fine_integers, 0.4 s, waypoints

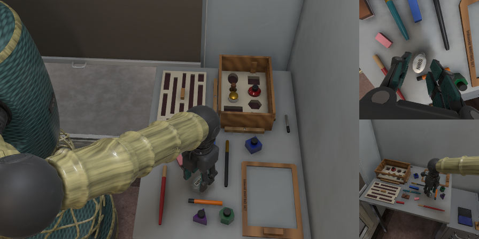R 623 -210 55, 0 0 -100, 74 -67 0, 44. Camera 592 -820 1074, -2 62 -78, 100 1 -1
62312,-20984,5495,-28653,-12794,12,4364

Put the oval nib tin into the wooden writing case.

62341,-20955,3481,-28651,-12790,24,4367
